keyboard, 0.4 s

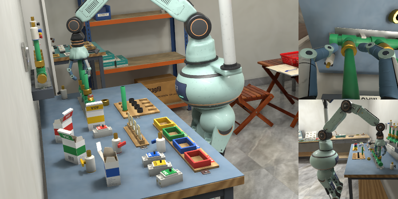R -366 457 1879, -1 100 -1, -17 -1 -99, 48, tips 0 -32 147, 28 16 147, -28 16 146. Base. Camera 574, -2 30 95, 100 8 0

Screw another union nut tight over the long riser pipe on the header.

> d1 r1 w3 k13 q1 j2
